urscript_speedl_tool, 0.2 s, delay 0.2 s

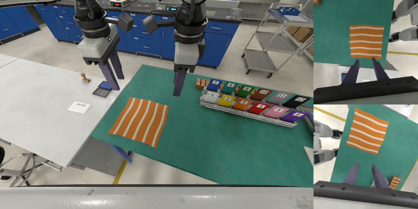R 72 270 291, 1 100 8, 12 -8 99, 46. L -143 270 319, 1 100 8, -12 8 -99, 46. Base. Head 0 52. Camera 538, 0 79 62, 100 0 0

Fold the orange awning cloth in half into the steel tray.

speedl(in_tool([0.065, -0.026, 0.151, 0.08, 0.00, 0.19]), a=5) # right
rq_move(163) # right
speedl(in_tool([-0.060, -0.021, 0.154, -0.13, 0.04, 0.22]), a=5) # left
rq_move(163) # left
set_base([0.000, 0.000, 0.00])
set_head([0.00, 0.00])
